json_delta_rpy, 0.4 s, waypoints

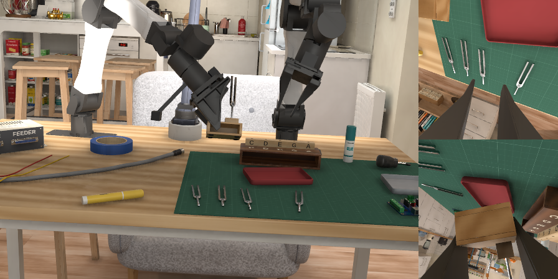R 325 125 106, 20 71 -67, -90 -13 -41, 51. L 366 285 168, 29 -34 -89, 6 94 -34, 30. Camera 1519 255 371, -96 -11 -24, -13 99 4

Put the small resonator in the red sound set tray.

{"right": {"position": {"x": 19.6, "y": 55.4, "z": -15.0}, "rotation": {"roll": -0.6, "pitch": 14.1, "yaw": 1.8}, "grip": 0.56}, "left": {"position": {"x": 39.1, "y": 74.5, "z": -0.7}, "rotation": {"roll": 11.7, "pitch": -8.9, "yaw": -4.6}}}
